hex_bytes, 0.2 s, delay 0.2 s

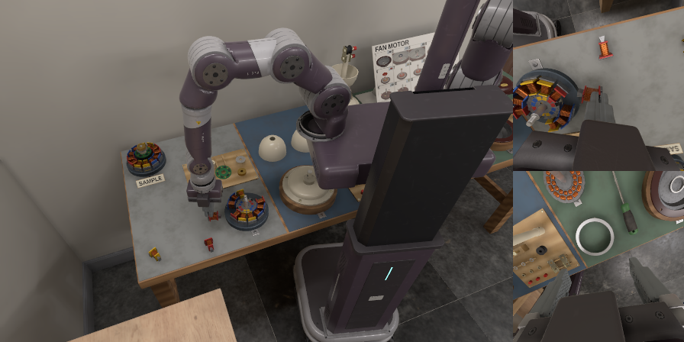R 661 719 953, 0 100 0, 100 0 8, 94. L -171 871 648, -1 100 -1, -100 -1 5, 2. Base. Camera 967, -2 73 68, 100 3 0

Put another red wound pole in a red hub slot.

80080080080080080000079C73F8057F580A6BDFFF800800800
